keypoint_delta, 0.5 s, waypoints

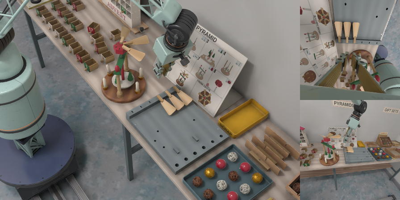R 41 1121 1133, -18 94 30, -86 -1 -51, 17. Base. Camera 1281, -1 75 66, 100 1 0

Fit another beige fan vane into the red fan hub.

R507603457481490518484491512 B500500500
